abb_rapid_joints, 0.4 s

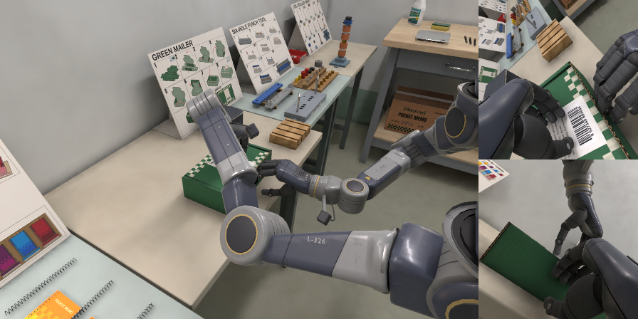R joints 61 43 -124 112 -56 -62 94, 498 -80 838, 78 9 -62, 61 7 79, 28, tips 14 25 124, 21 68 125, 4 68 125, -12 69 121, -28 71 110. L joints -4 73 -45 46 73 -81 -52, 585 -88 886, 4 0 -100, -3 100 0, 29, tips 16 -25 125, 21 -69 126, 4 -69 125, -13 -70 122, -27 -72 109. Torso joints 474. Base. Camera 211 515 1402, 42 -69 -59, -86 -52 0
T_ROB_R: MoveAbsJ [61.0,43.3,-124.1,112.5,-56.4,-62.4,94.2], vmax, fine, tool0;
T_ROB_R: g_MoveTo 27.7;
T_ROB_R: Set_thumb [14.4,25.4,124.3];
T_ROB_R: Set_index [20.9,68.0,125.2];
T_ROB_R: Set_middle [4.3,68.2,125.2];
T_ROB_R: Set_ring [-12.4,68.8,121.4];
T_ROB_R: Set_little [-27.8,71.3,109.6];
T_ROB_L: MoveAbsJ [-4.1,73.4,-44.8,45.5,72.5,-81.3,-51.5], vmax, fine, tool0;
T_ROB_L: g_MoveTo 28.6;
T_ROB_L: Set_thumb [15.9,-25.4,124.5];
T_ROB_L: Set_index [20.7,-68.9,125.7];
T_ROB_L: Set_middle [4.1,-69.1,125.0];
T_ROB_L: Set_ring [-12.5,-69.7,121.8];
T_ROB_L: Set_little [-27.5,-71.8,109.4];
Set_torso [474.5];
Set_base [0.0,0.0,0.0];

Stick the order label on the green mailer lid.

T_ROB_R: MoveAbsJ [68.5,50.3,-128.2,125.2,-49.6,-63.5,89.4], vmax, fine, tool0;
T_ROB_R: g_MoveTo 85.9;
T_ROB_R: Set_thumb [15.1,-7.1,124.0];
T_ROB_R: Set_index [20.9,99.4,125.4];
T_ROB_R: Set_middle [4.3,99.5,125.8];
T_ROB_R: Set_ring [-12.4,98.5,122.6];
T_ROB_R: Set_little [-27.4,97.9,105.5];
T_ROB_L: MoveAbsJ [3.1,72.2,-42.4,60.0,69.7,-83.0,-36.3], vmax, fine, tool0;
T_ROB_L: g_MoveTo 91.2;
T_ROB_L: Set_thumb [16.2,10.3,123.3];
T_ROB_L: Set_index [21.0,-102.7,124.4];
T_ROB_L: Set_middle [4.1,-97.8,126.2];
T_ROB_L: Set_ring [-12.6,-98.4,122.0];
T_ROB_L: Set_little [-27.8,-100.8,104.2];
